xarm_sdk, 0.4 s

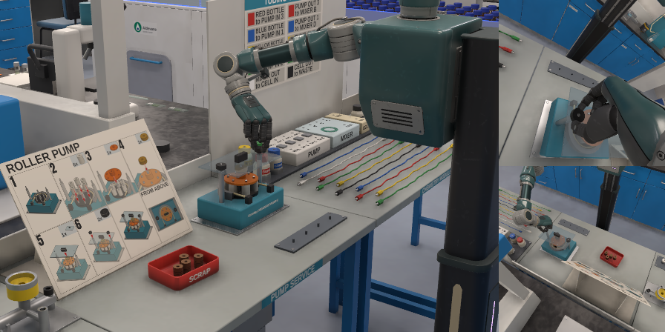R 545 -173 164, -1 -1 -100, -96 29 0, 10, tips 15 29 124, 16 64 125, 6 43 69, -10 40 61, -21 39 55. Base. Camera -527 1342 768, 55 -76 -33, -81 -59 0
arm.set_servo_cartesian([544.5, -172.9, 164.4, 179.7, -0.9, -106.9])
arm.set_gripper_position(87)
arm.move_thumb(15.0, 29.1, 124.0)
arm.move_index(15.6, 64.3, 125.2)
arm.move_middle(6.3, 43.4, 69.1)
arm.move_ring(-9.7, 39.7, 61.2)
arm.move_little(-20.5, 39.3, 55.0)
base.move(0.0, 0.0, 0.0)

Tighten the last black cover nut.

arm.set_servo_cartesian([543.5, -173.8, 163.3, 180.1, -0.5, -158.9])
arm.set_gripper_position(0)
arm.move_thumb(17.0, 39.0, 122.0)
arm.move_index(16.8, 55.5, 122.4)
arm.move_middle(6.3, 43.4, 64.3)
arm.move_ring(-9.7, 40.6, 57.6)
arm.move_little(-20.9, 40.4, 51.8)
